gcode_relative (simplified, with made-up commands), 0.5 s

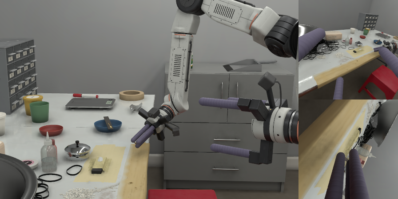R 509 -467 48, 84 35 -42, -15 89 44, 12. L 574 106 298, 42 -90 -7, -84 -42 34, 116. Camera 1077 820 544, -42 -88 -24, -90 43 0

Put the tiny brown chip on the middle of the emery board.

T1 G91 G1 X0.0 Y-53.7 Z8.3 A8.1 B4.2 C-10.6 S11.5
